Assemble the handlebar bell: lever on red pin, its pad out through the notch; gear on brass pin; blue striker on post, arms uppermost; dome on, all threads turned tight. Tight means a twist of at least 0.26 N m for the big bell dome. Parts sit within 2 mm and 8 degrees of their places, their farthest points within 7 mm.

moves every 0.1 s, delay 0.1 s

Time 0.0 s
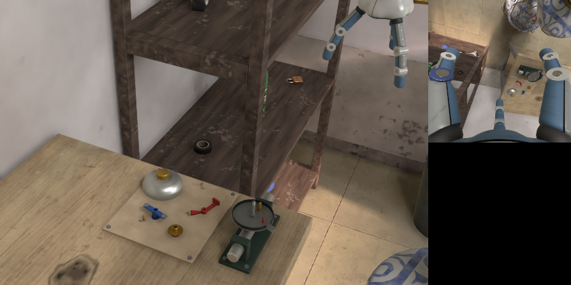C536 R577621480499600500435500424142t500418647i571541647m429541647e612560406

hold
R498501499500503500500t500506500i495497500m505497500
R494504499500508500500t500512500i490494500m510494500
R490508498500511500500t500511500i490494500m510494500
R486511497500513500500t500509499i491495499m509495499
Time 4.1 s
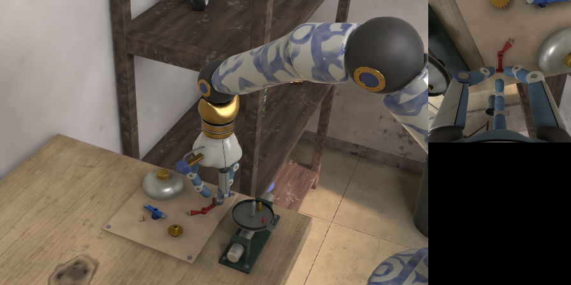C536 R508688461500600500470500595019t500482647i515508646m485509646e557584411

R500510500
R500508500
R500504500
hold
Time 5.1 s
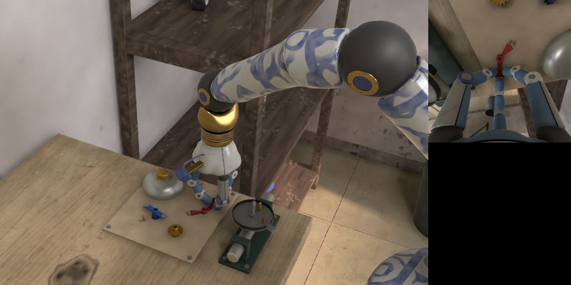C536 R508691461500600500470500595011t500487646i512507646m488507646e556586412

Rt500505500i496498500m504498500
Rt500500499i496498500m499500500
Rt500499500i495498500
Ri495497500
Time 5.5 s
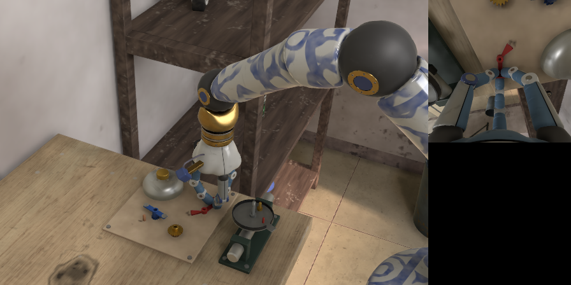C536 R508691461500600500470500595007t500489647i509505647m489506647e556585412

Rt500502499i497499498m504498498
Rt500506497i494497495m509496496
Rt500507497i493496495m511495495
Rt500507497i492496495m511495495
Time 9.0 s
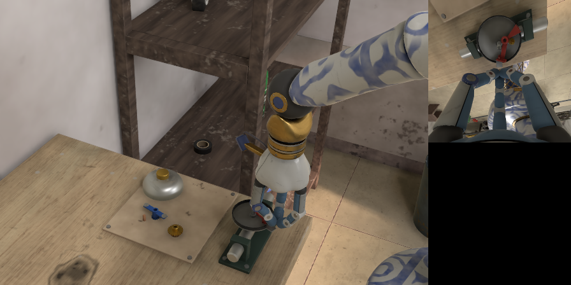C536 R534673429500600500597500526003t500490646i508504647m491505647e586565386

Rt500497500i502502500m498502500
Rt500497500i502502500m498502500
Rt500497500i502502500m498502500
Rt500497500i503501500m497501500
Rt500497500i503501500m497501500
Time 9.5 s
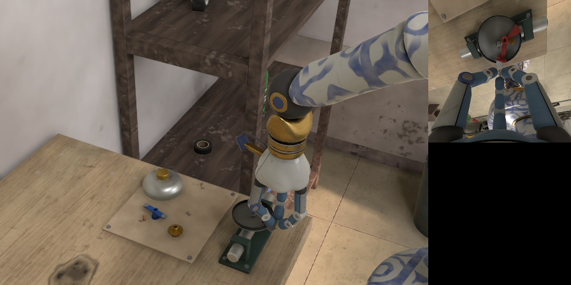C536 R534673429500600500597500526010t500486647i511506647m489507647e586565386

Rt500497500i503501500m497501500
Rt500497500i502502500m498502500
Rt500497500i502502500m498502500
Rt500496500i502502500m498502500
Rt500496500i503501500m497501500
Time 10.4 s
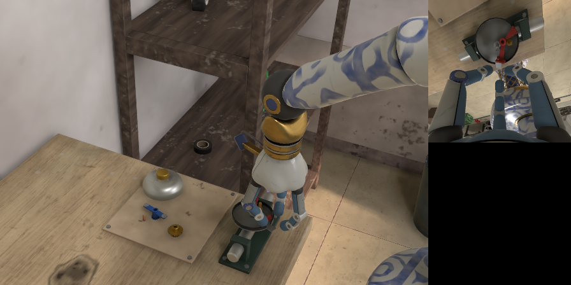C536 R533672430507600504598493516026t500476646i517510647m482510647e579570380

R496503503507513491500i503502499m497502500
R497505501504508494500i504502500
R499505501i503501500
hold
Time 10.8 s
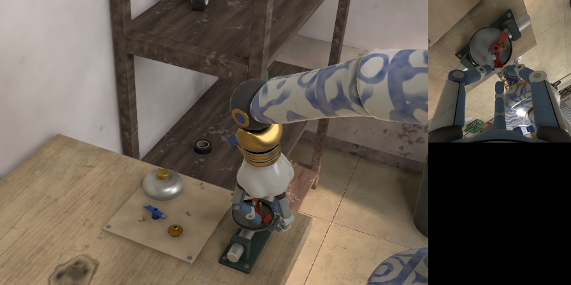C536 R531674431520597511598481499032t500476647i520512646m479512646e571576375

R500500500501500500500
hold
R500500500500500500500
hold
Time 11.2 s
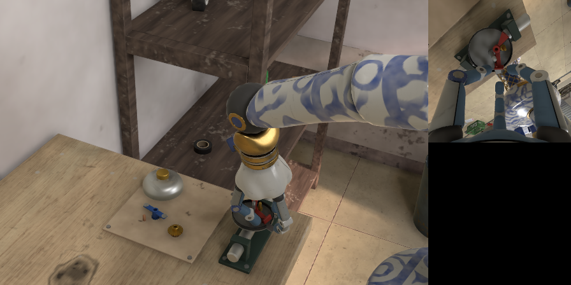C536 R531674431520597512598480498033t500476647i521512646m479512646e571576374

R501501500
R500503500
R500504500
R500504500
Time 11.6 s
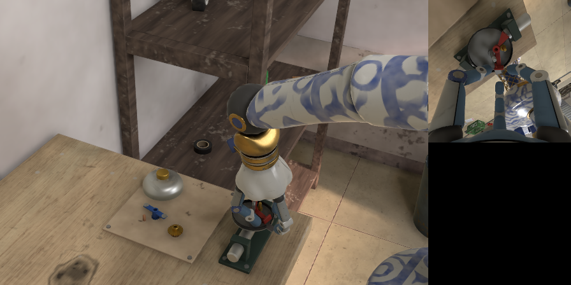C536 R531675431520597511598480498033t500476646i521512646m479512646e570577375

R500503500
Rt500499501
Rt500498501
Rt500497502
Rt500496502
R500501501t500495502
R500500501
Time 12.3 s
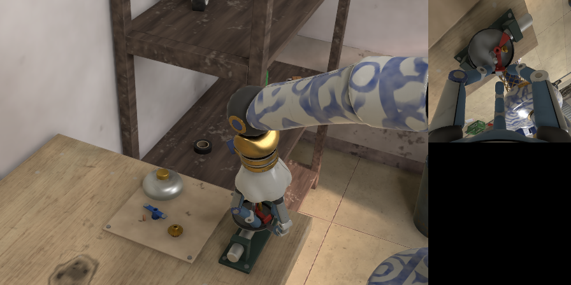C536 R531676431519598511598481498032t500476647i521512646m479512646e570577375

R500500501t500494502
Rt500494502
hold
Rt500496501
Rt500497500
R500501500500500501500t500498500
R500502501t500499499
R500502501499500501500t500500499
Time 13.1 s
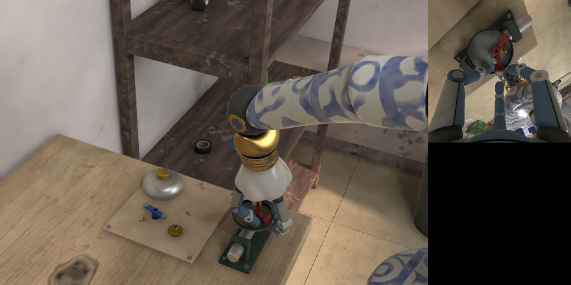C536 R531676432518598511598482498033t500475646i521512646m479512646e571576375

R499501500t500501500
Rt500501501
R500500500t500502501
Rt500499502i497498500
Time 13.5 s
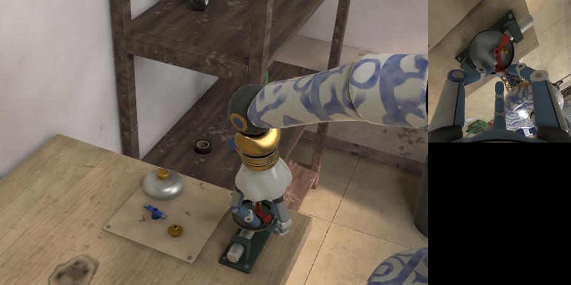C536 R531676432518598510598482498032t500477646i521512646m479512646e571576375

Rt500503501
hold
Rt500503501i497499500
Rt500503501i497499500
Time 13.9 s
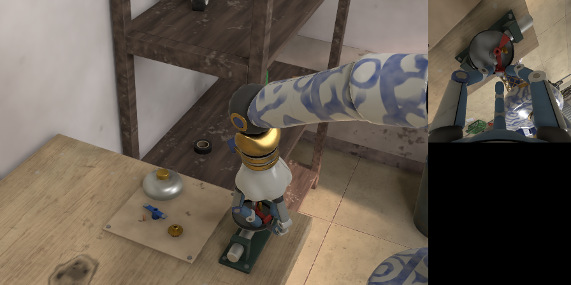C536 R531676432518598510598482498028t500480647i518510646m479512646e571576375

Rt500503501
Rt500503501i497498500
Rt500504500
Rt500506498i498498500
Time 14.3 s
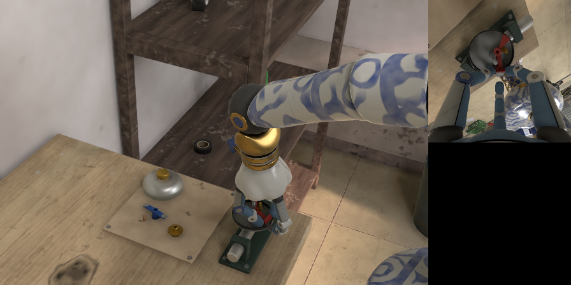C536 R531676432518598510598482498024t500483648i516510647m479512646e571576375

Rt500507497i498498500
Ri498497500
Rt500505497i498496500
Rt500503497i497495499
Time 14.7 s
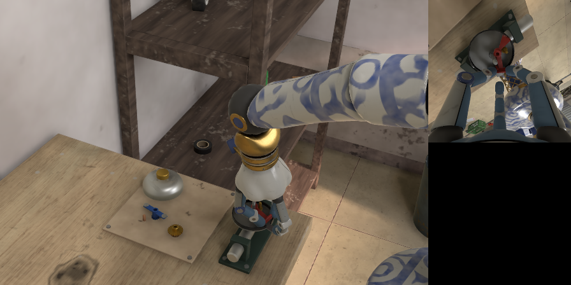C536 R531676432518598510598482498023t500486647i517511648m479512646e571576375

Rt500501498i496494498
R501498501499499501500t500500498i496493497
R501494501496499502500t500500499
R503490502492498505500t500501500
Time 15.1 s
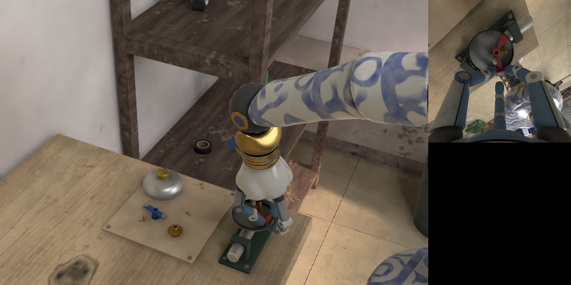C536 R531675432517598508599483500024t500483646i517509648m479512646e572575377

R505488503489496507500
R509491500487496508500
R512495495487496509500
R510498491490496507500
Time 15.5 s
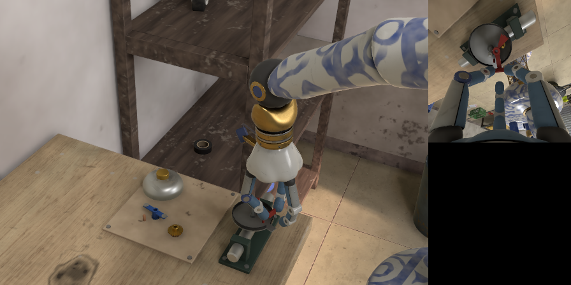C536 R534671431506599490600495508025t500482647i517508648m479512646e580568387

R506500489494498504500
R501501489497499502500
R499502491
R499502495
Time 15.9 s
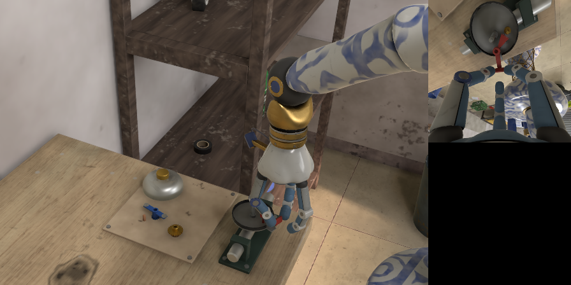C536 R536672427502599484599500511025t500482647i517508647m479512646e584566389

hold
hold
R501500500503500501500
R501500499506499502500
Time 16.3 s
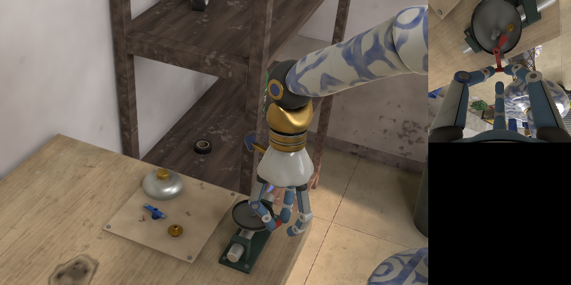C536 R535672426501599486599500510025t500482647i517508647m479512646e585566389

R501501499508499502500
R502503500509499503500
R502504500507499502500
R501503499505499501500
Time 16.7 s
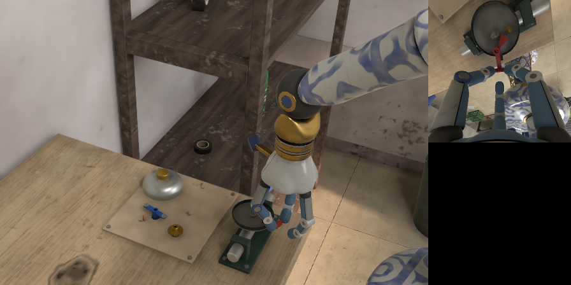C536 R536673426497600497599503512025t500482647i517508647m479512646e590564388

R500503500503500501500
R500502500
R500503500
R500504500
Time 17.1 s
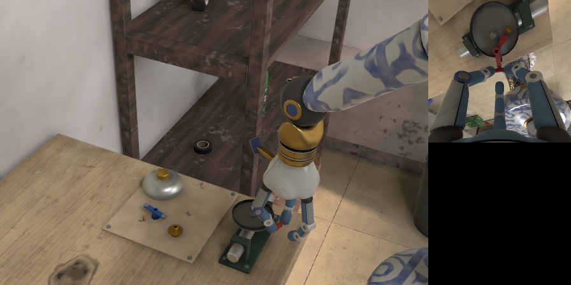C536 R536674426496600500599504512025t500482647i517508647m479512646e591564387

R500505500
R500505500
R500503500
hold
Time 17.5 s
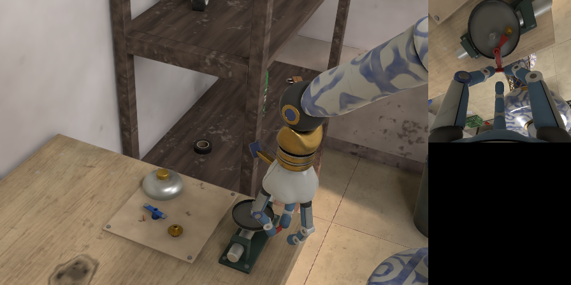C536 R536676426497600500599503512024t500482647i517508647m479512646e589564387

hold
Rt500497499i503501499
hold
Rt500497499
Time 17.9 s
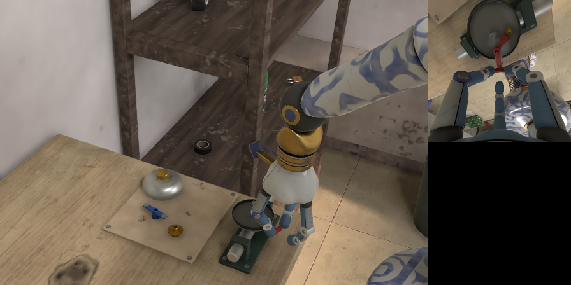C536 R536676426497600500599504512027t500480646i518508647m479512646e589564387

Rt500496499i504502500
Rt500495500i503503500
Rt500497501i502503500
hold
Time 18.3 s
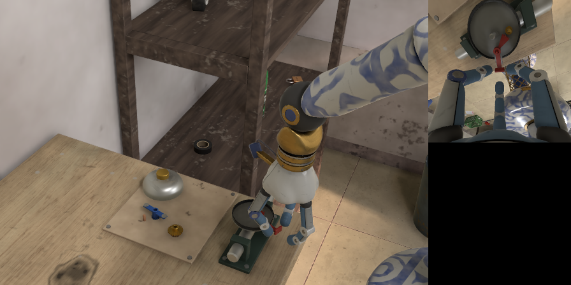C536 R536676426496600500599504512033t500475646i522511647m479512646e589564387

Ri500501500
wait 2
R500495500
R498490501
R494486502
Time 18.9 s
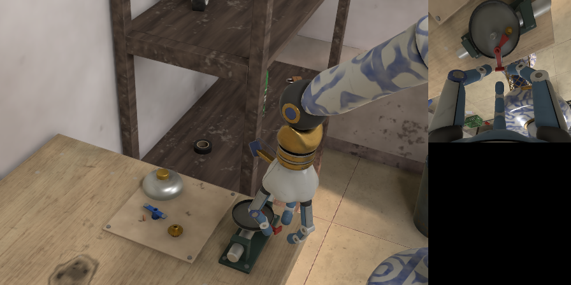C536 R536674426496600500599504512033t500475647i522512647m479512646e590564387

R489485504500500499500
R483485506500500498500
R481486506500500498500
R484488505500500498500
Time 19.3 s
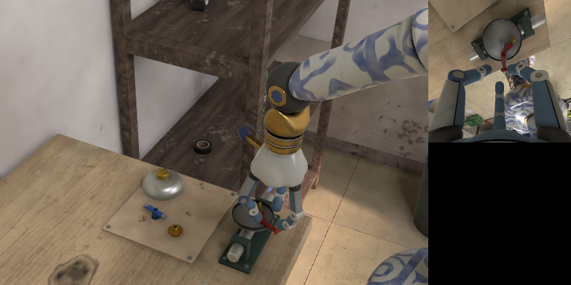C536 R529668428499600500599501512033t500475647i522512647m479512646e587565385

R489491504
R494496502
hold
hold
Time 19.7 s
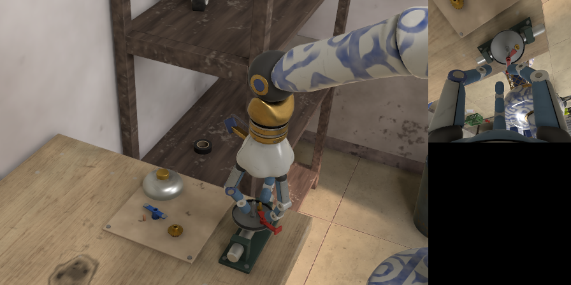C536 R526665429500600500599500512033t500475647i522512647m479512646e584567385

Ri500501500m499500500
Rt500492503i507505503m492504503
Rt500474505i523514505m477514505
Rt500460504i535520503m465520503
Rt500455498i540523498m460523498
Ri530517495m470517495
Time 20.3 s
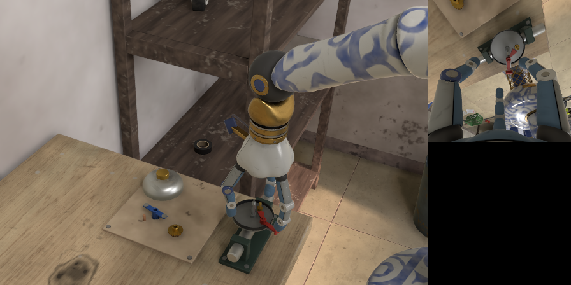C536 R526665429500600500599500512109t500436651i554531651m446531651e584567385

Rt500483495
Rt500493497m493504497
Rt500496499
hold
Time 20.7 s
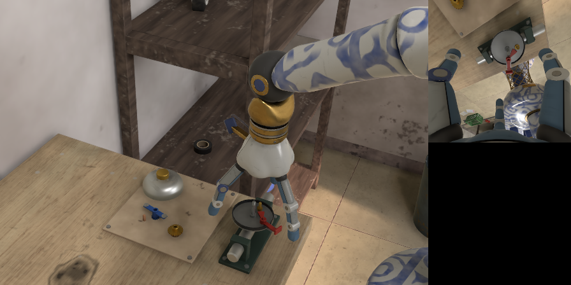C536 R526665429500600500599500512142t500419647i570541647m430540647e584567385

R499500501t500511500i496498500m504498500
R497501502t500513500i491495500m509495500
R493502503t500511499i490495499m511494500
R490502503500501500500t500507499i491495499m510494499
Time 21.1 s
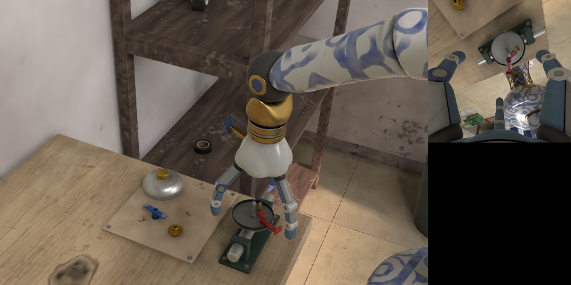C536 R524666430500600500599500512126t500430647i562536647m438536647e582568384

R489503504t500506500i491495500m510494500
R487505505t500505500i490494500m510494500
R484506506t500505500i490494500m511494500
R481507506500501500500t500506500i490494500m511494500
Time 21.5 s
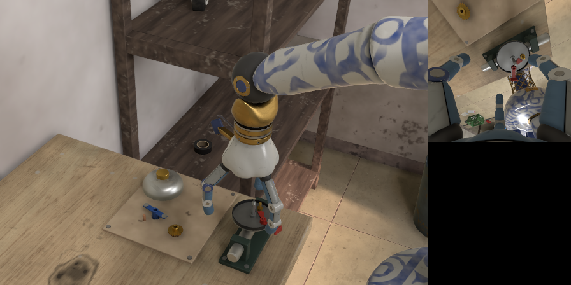C536 R518668431500600500599500511104t500437647i551530647m450529647e575571384

R480508507t500507500i490494500m511494500
R479509508t500508500i490494499m511494497
R479509508t500508500i490494496m510494494
R478510508500501501500t500509500i490494491m510494489
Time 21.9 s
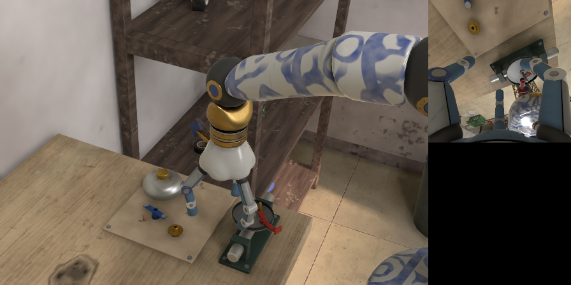C536 R509672434501600500599499511078t500446647i539523645m464521644e565578385

R478511507t500509500i489494487m511494489
R479511507500501500500t500510496i490494490m510494492
R479511507t500511491i491495494m503498496
R480512507501501501500t500512488i496498498m502499498
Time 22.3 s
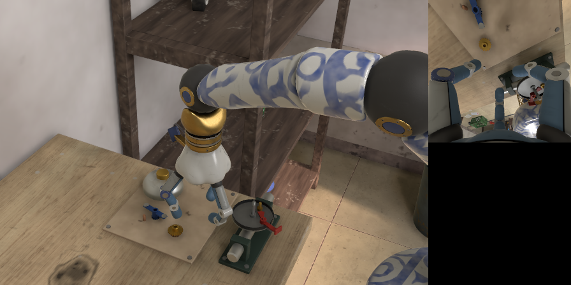C536 R499677437501600500600499509051t500459643i526515633m475514633e556585388

R482512507t500512490i497498500m502499500
R484512506t500510494
R487512505500501501500t500506500i494496497m506497497
R490511503t500494504i499499500m501499500
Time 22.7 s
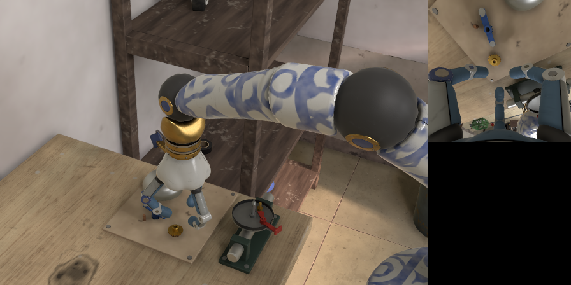C536 R492683439500600500600500508037t500472633i522513632m477513632e550591390

R493510502t500498499
R495509502t500501497e493509500
R497508502t500504497
R498506500i501501500
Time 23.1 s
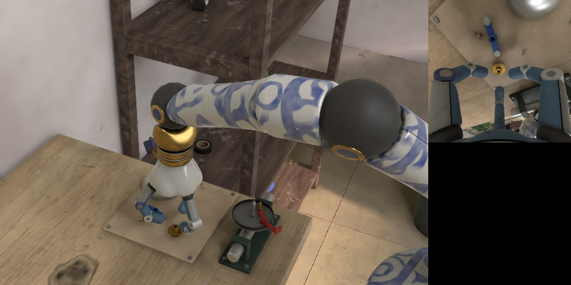C536 R489687440500600500600500507038t500471633i522513633m477513633e547595391

R499504500t500503500
R500502500t500502500
hold
hold
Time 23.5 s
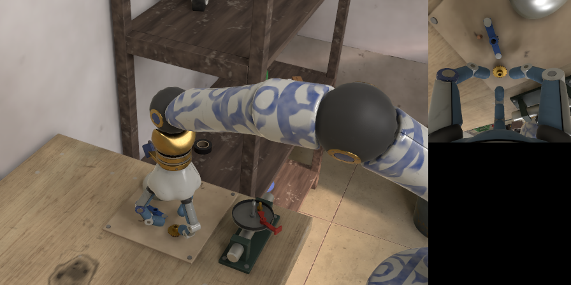C536 R489688440500600500600500508037t500474633i523513633m477513633e547596391

R500503501
R500506501
R501506500
R501506500
R500506500
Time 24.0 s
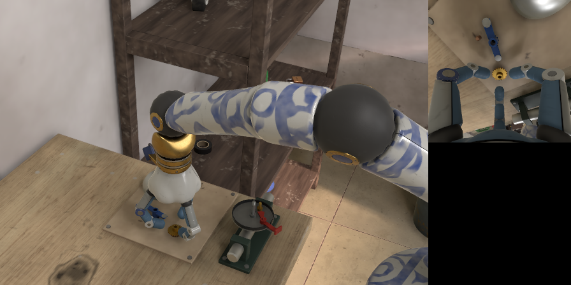C536 R489690440500600500600500508037t500474633i523513633m477513633e546597391

R500506501
hold
R501501500
hold
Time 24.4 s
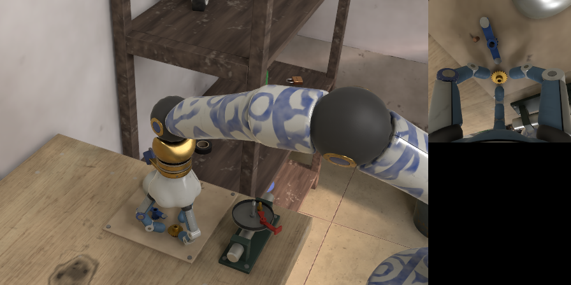C536 R489692440500600500600500507037t500474633i523513633m477513633e546598391

hold
Rt500503500i498499500m502499500
Rt500505500i496497500m504498500
Rm504498500
Rt500504500i496497500m504498500
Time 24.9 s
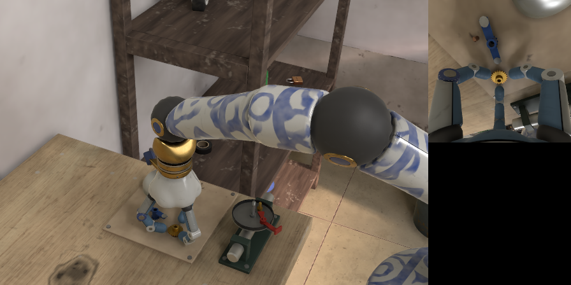C536 R489692440500600500600500507031t500477633i521512633m480512633e546597391

Rt500503500i495498500m504498500
Rt500503500i495498500m504498500
Rt500503500i495498500m504497500
Rt500504500i496497500m504497500
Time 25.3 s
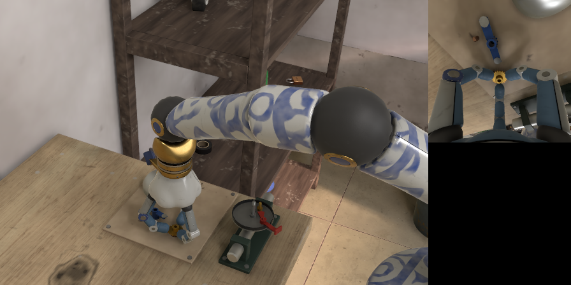C536 R489692440500600500600500507022t500481633i516509633m484510633e546597391

Rt500500499i498498498m502499498
Rt500503497i495497496m505497496
Ri494497495m506497495
R500500500
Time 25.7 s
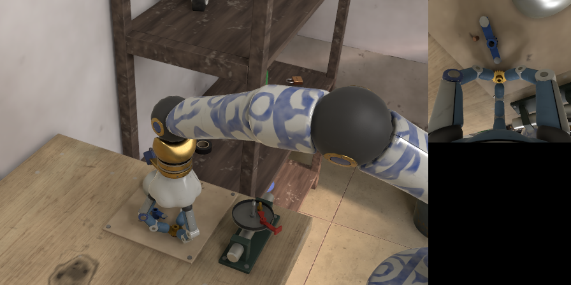C536 R489692440500600500600500507022t500480633i516509633m484509633e546597391

hold
hold
R500494500
R501488500
R505482500500501500500
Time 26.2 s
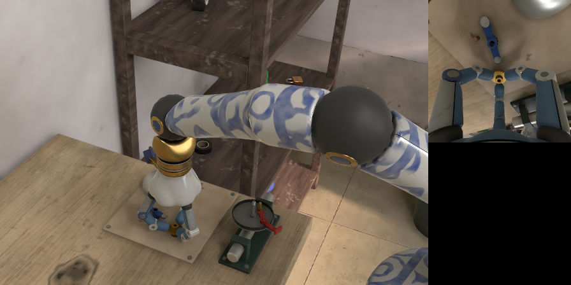C536 R489690440500600500600500508022t500480633i516509633m484509633e546596391

R510478500
R518474500
R525470500500501499500
R531468501
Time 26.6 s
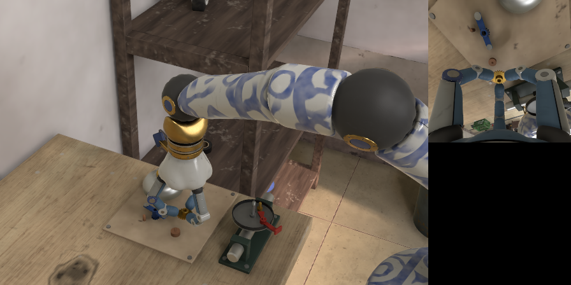C536 R497679440500600500600500506022t500480633i516509633m484509633e553588389

R535468501500501500500
R538471500499502500500
R539475500499502499500
R537482501500502499500
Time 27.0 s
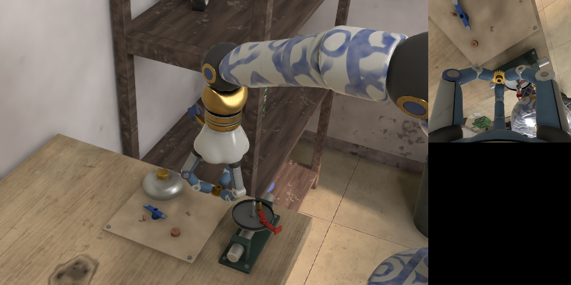C536 R513666441499600500600501504022t500480633i516509633m484509633e567575388

R533491501
R527501500500501499500
R520509500500502498500
R514516501
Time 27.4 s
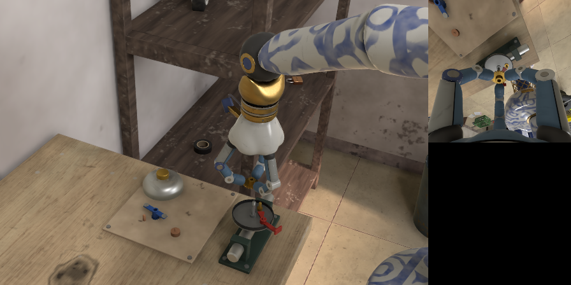C536 R525666442499600500600501501022t500480633i516509633m484509633e576570388

R509521500500501499500e493504498
R506520500500501500500e491505498
R503515500
R501508500
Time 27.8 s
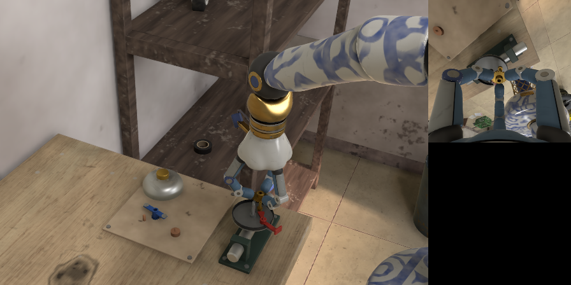C536 R528674443500600500600500500022t500480633i516509633m484509633e573572388

hold
hold
hold
R500501501
R500502501
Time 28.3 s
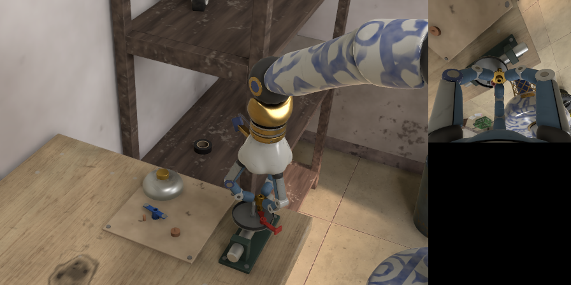C536 R528675443500600500600500500022t500480633i516509633m484509633e572572388

R500502501
R501503500
R501503500
R500503500
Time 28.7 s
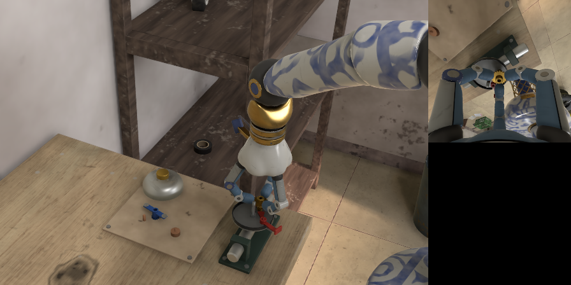C536 R528676443500600500600500500022t500480633i516509633m484509633e572572388

R500503500
R500504501
R500505500
R500505500
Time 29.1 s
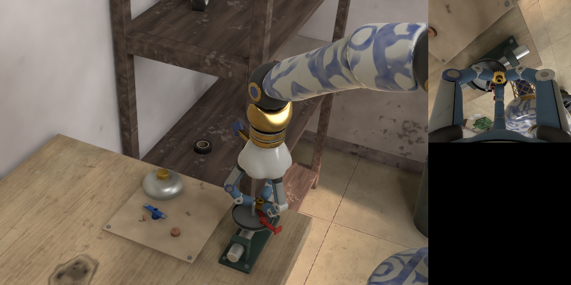C536 R528678443500600500600500500022t500480633i516509633m484509633e570573388

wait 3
Rt500502499i497499498m503498498
Rt500499500i499500500m501500500
Ri501501500m499501500
Rt500498500i502501500m498501500
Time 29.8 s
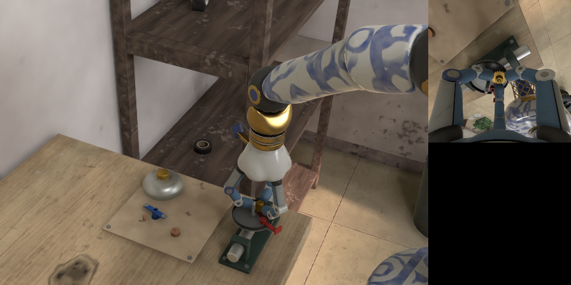C536 R528679443500600500600500500022t500480633i516509633m484509633e570573388

Rt500497500i503501500m497501500
Rt500497500i504502500m496502500
hold
Ri502502500
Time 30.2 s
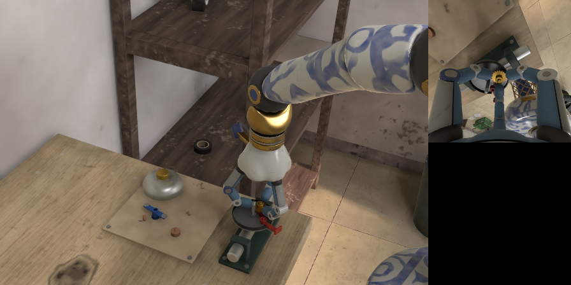C536 R528679443500600500600500500029t500477633i519510633m481511633e570573388

hold
hold
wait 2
R500494500
R500488500
